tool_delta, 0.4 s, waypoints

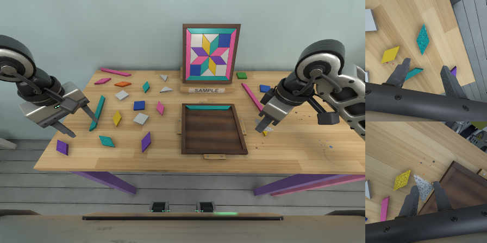R 253 347 229, 0 100 -1, -75 -1 -66, 29. L -300 333 218, 0 100 0, -66 0 -75, 60. Base. Head 0 55. Camera 1285, 0 82 57, 100 0 0

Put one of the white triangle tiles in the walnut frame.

R378531521501499432489 L500500500500500499501 B500500500
